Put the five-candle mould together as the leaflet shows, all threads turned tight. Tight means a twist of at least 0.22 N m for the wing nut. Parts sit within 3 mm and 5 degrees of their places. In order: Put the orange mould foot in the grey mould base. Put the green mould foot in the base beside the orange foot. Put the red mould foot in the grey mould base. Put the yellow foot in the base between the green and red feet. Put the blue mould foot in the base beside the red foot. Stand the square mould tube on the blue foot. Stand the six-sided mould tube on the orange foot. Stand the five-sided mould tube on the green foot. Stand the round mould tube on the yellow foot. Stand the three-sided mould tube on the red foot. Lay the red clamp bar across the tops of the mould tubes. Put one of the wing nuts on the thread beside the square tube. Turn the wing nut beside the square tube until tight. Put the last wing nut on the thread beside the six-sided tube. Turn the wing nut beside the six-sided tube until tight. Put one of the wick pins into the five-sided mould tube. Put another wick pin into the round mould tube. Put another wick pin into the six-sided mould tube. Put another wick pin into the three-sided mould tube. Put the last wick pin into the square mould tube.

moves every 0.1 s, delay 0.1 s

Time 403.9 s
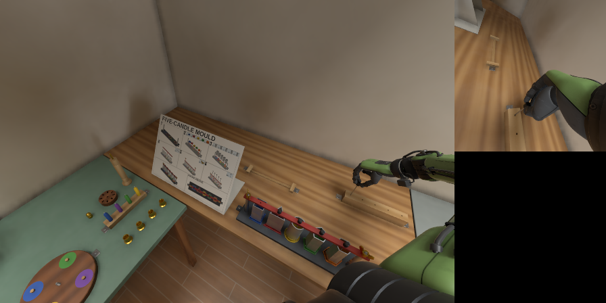C543 R627646361500600500457500590005t515536624i524557625m507554625r490538559e610557289

hold
Rm499496498
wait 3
R500499500
R500494500e500494500
R500486500e500486500
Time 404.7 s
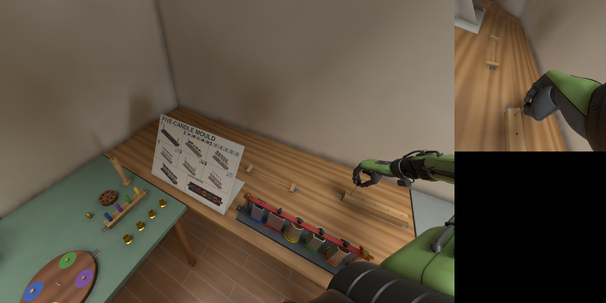C543 R627646361500600500457500590005t515536624i523557625m506554624r490538559e610556289

R499478500e500479501
R499476499e500477500
R499480499e500479499
R500489499e500487499
hold
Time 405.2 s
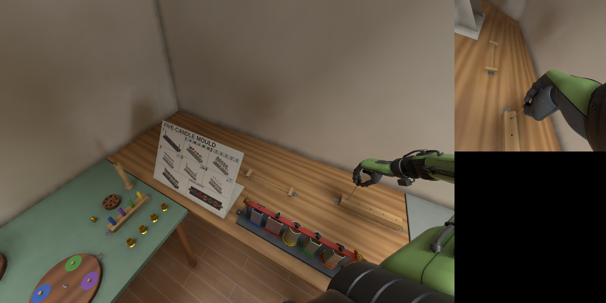C543 R627646361500600500457500590000t516542622i523553624m506551623r490538559e610557289

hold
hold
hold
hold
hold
